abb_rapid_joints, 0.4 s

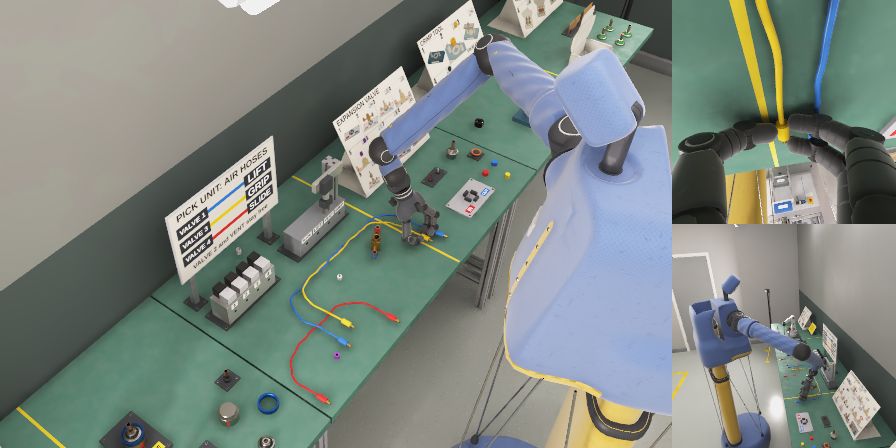R joints 69 68 -111 100 -73 3 -118, 415 -538 8, -46 7 -89, -47 -87 17, 11, tips 0 -19 159, 15 13 159, -15 15 160. Torso joints 908. Camera 312 1094 1699, 17 -68 -71, -97 -24 0
MoveAbsJ [69.4,67.7,-110.5,100.3,-73.3,3.3,-117.9], vmax, fine, tool0;
g_MoveTo 10.7;
Set_thumb [0.0,-19.0,158.8];
Set_index [15.2,13.5,158.6];
Set_middle [-15.2,14.9,159.9];
Set_torso [908.4];

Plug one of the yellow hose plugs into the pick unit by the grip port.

MoveAbsJ [69.7,67.9,-110.3,100.6,-73.8,3.7,-118.0], vmax, fine, tool0;
g_MoveTo 4.6;
Set_thumb [0.0,-15.1,156.8];
Set_index [15.2,12.3,158.8];
Set_middle [-15.2,12.4,158.9];
